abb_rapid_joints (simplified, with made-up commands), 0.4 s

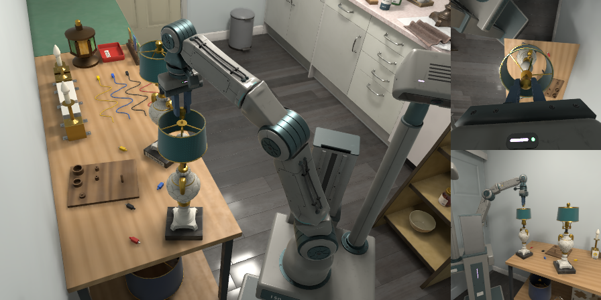R joints 74 18 -44 59 12 107 -161, -43 -445 538, -1 1 -100, 75 -66 -1, 22. Torso joints 500. Base. Camera 798 -110 1204, -72 -17 -67, -28 96 5
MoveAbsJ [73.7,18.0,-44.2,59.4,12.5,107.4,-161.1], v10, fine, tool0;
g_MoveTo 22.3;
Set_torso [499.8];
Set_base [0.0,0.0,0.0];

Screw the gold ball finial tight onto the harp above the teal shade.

MoveAbsJ [73.0,17.5,-44.1,61.7,12.0,105.5,-160.9], v30, fine, tool0;
g_MoveTo 0.2;
Set_base [-0.1,0.0,0.0];
